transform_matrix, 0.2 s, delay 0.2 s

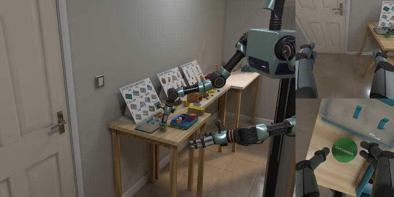R 621 -309 905, 25 -8 -97, -25 -97 2, 69, tips 0 -44 145, 12 42 147, -12 42 146. L 560 313 1082, 75 -58 -32, -62 -78 -4, 126, tips 0 75 145, 12 -74 147, -12 -74 147. Base. Camera 935 1459 1661, -11 -95 -30, -99 12 -1
right matrix: 0.935 -0.255 0.247 0.621 -0.241 -0.967 -0.083 -0.309 0.259 0.018 -0.966 0.905; gripper: 0.069; thumb: 0.000 -0.044 0.145; index: 0.012 0.042 0.147; middle: -0.012 0.042 0.146
left matrix: 0.229 -0.619 0.751 0.560 -0.226 -0.784 -0.578 0.313 0.947 -0.037 -0.320 1.082; gripper: 0.126; thumb: 0.000 0.075 0.145; index: 0.012 -0.074 0.147; middle: -0.012 -0.074 0.147
base: 0.000 0.000 0.000

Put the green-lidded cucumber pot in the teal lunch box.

right matrix: 0.935 -0.255 0.247 0.620 -0.241 -0.967 -0.085 -0.309 0.261 0.020 -0.965 0.903; gripper: 0.059; thumb: 0.000 -0.039 0.145; index: 0.012 0.037 0.147; middle: -0.012 0.037 0.146
left matrix: 0.228 -0.619 0.751 0.560 -0.227 -0.784 -0.578 0.313 0.947 -0.039 -0.319 1.082
